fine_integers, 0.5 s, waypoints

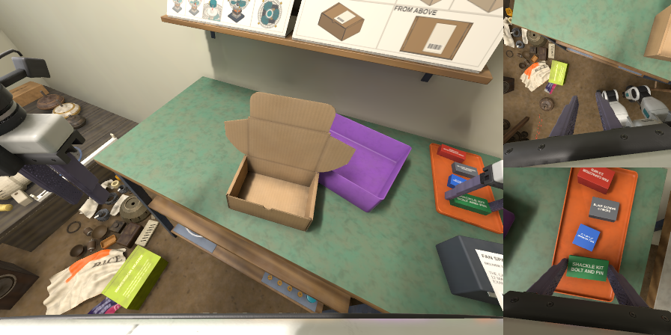R 416 -617 21, 19 -8 -98, -39 -92 0, 88. L 330 302 199, 0 0 -100, 0 -100 0, 39. Base. Head 0 52. Camera 145 0 516, 62 0 -78, 0 -100 0
41564,-61750,2087,30227,-6103,3186,8790,32990,30173,19930,31408,77,38,3950,0,0,0,-14,9019

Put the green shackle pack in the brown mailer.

41464,-61453,4491,30220,-6108,3183,8193,32990,30175,19930,31408,79,38,3950,0,-3,4,-11,9015
